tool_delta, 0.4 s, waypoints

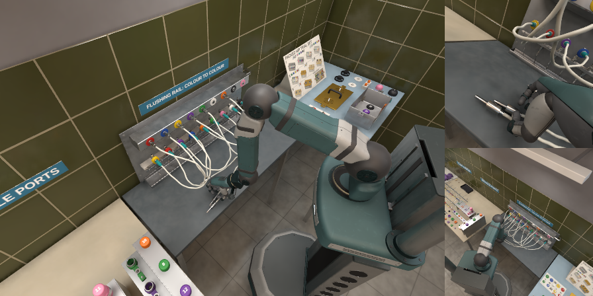R -22 972 558, -15 97 -19, -78 0 63, 8, tips 18 31 106, 18 63 107, 6 44 75. Base. Camera 983, 1 75 66, 100 -1 0

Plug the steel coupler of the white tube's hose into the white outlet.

R500505505500500499501t500500500i500500500m500500500 B500500500
